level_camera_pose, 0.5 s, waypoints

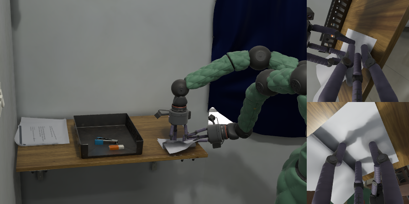R 134 728 1727, 0 100 0, -21 0 98, 49. L 189 723 1766, -95 27 16, 28 48 83, 14. Camera 1591, 1 30 95, 100 -4 0
R533682682500600500479500598049 L547681691405527516528548583014

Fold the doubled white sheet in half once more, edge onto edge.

R533683682500600501479499598049 L551678691405528516528548583014
